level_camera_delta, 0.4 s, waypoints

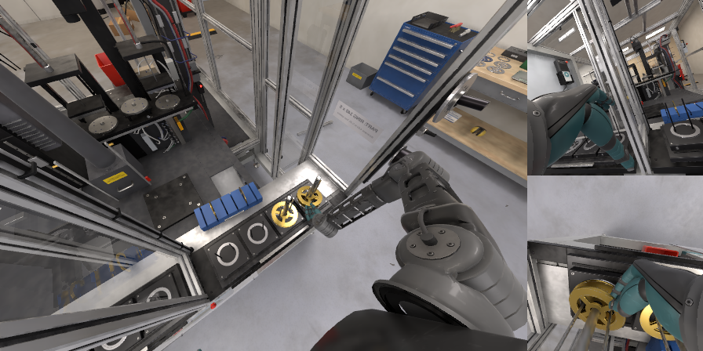R 255 875 360, -10 32 94, 5 95 -31, 0, tips 14 40 123, 19 54 125, 5 53 125, -13 49 122. L -141 706 -186, -33 74 59, 67 62 -41, 96, tips 15 12 123, 21 -106 124, 4 -106 125, -13 -107 122. Base. Camera 985, 0 85 53, 100 0 0

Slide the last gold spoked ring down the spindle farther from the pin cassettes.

R500503501493500502500t500528487i501482491m500488493r502494497 L500500500m500500500 B500500500
